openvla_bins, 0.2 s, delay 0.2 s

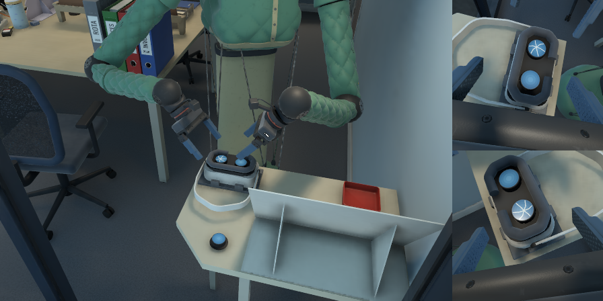R -58 -17 1184, 60 77 22, -47 55 -69, 110. L 57 -20 1123, -63 53 58, 22 -59 78, 110. Camera 855, 0 -78 -63

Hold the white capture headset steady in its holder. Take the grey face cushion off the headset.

129 128 128 128 128 128 255 126 128 130 128 128 128 255
